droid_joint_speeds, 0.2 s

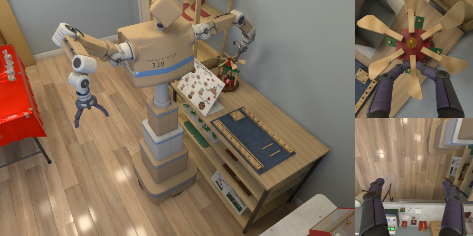R joints -7 132 1 103 -71 38 23, 287 -520 525, 0 0 -100, 0 100 0, 126, tips 0 -74 146, 0 74 147. L joints 27 99 -114 57 -22 50 20, -72 722 267, -18 -19 -96, -64 77 -3, 6, tips 0 11 145, 0 -12 146. Torso joints 747. Base. Camera 1216 -607 1417, -59 36 -72, 51 86 2

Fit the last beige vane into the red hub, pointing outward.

[0.00, 0.00, 0.00, 0.00, 0.00, 0.00, 0.00, 0.00, 0.000, 0.000, 0.000, 0.000, 0.000, 0.000, 0.03, -0.04, -0.06, -0.05, 0.05, 0.02, 0.04, 1.00, 0.000, 0.000, 0.000, 0.000, 0.006, -0.006, 0.000, 0.000, 0.000, 0.00]
